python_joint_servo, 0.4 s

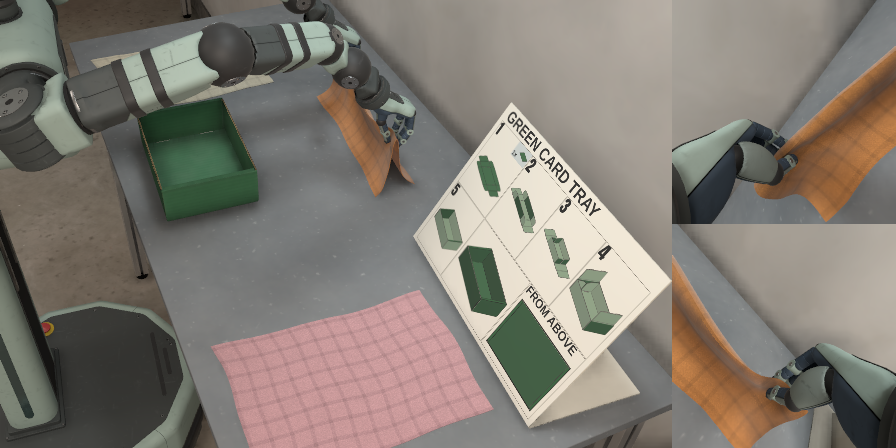R joints 110 7 43 59 38 -7 -28, 693 -115 93, 0 0 -100, 100 2 0, 0, tips 12 29 105, 19 39 105, 3 39 106, -11 38 102. L joints 120 -4 8 69 9 -14 1, 685 145 90, 0 0 -100, -100 -1 0, 0, tips 16 -39 101, 19 -50 106, 3 -47 106, -10 -43 103. Torso joints 679. Base. Camera 187 -1219 982, 25 69 -68, 95 -32 2
right.servo_j([1.919, 0.118, 0.749, 1.027, 0.669, -0.125, -0.492])
right.gripper.move(0.000)
right.move_thumb(0.012, 0.029, 0.105)
right.move_index(0.019, 0.039, 0.105)
right.move_middle(0.003, 0.039, 0.106)
right.move_ring(-0.011, 0.038, 0.102)
left.servo_j([2.088, -0.065, 0.133, 1.200, 0.149, -0.237, 0.021])
left.gripper.move(0.000)
left.move_thumb(0.016, -0.039, 0.101)
left.move_index(0.019, -0.050, 0.106)
left.move_middle(0.003, -0.047, 0.106)
left.move_ring(-0.010, -0.043, 0.103)
torso.move(0.679)
base.move(0.000, 0.000, 0.000)

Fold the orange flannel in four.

right.servo_j([2.015, 0.172, 0.777, 1.200, 0.726, -0.077, -0.428])
right.move_thumb(0.016, 0.059, 0.091)
right.move_index(0.015, 0.023, 0.095)
right.move_middle(0.004, 0.029, 0.101)
left.servo_j([2.211, -0.052, 0.145, 1.363, 0.145, -0.200, 0.022])
left.move_thumb(0.016, -0.056, 0.093)
left.move_index(0.016, -0.033, 0.099)
left.move_middle(0.004, -0.039, 0.102)
left.move_ring(-0.010, -0.043, 0.102)
